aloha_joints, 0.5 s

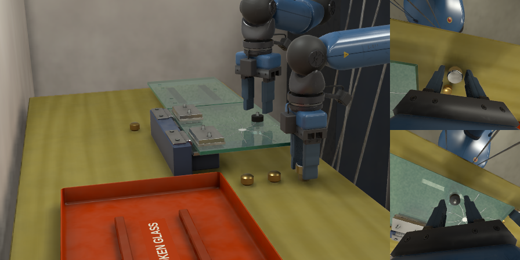R joints -43 -6 109 0 -103 9, 309 1 93, 0 0 -100, -56 83 0, 43. L joints 5 -22 110 0 -88 -5, 292 236 25, 0 0 -100, 0 100 0, 49. Torso joints 845. Base. Camera 739 1279 454, -20 -93 -30, -97 22 -3
[0.096, -0.386, 1.914, 0.000, -1.530, -0.096, 0.52, -0.756, -0.109, 1.897, 0.001, -1.790, 0.158, 0.46, 0.845, 0.000, 0.000, 0.000]

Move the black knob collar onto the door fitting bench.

[0.096, -0.386, 1.914, 0.000, -1.529, -0.096, 0.52, -0.756, -0.112, 1.833, 0.001, -1.725, 0.158, 0.17, 0.845, 0.000, 0.000, 0.000]
